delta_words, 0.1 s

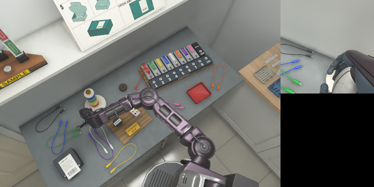R -328 1057 338, -30 94 -16, -47 0 88, 11, tips 14 23 90, 14 57 91, 5 36 62, -8 34 55, -18 33 50. Base. Camera 1261, -2 91 42, 100 2 0

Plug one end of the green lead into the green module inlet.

R down 1 away 1 open 1t500500500i500500500m500500500r500500499l500499499 B532530499
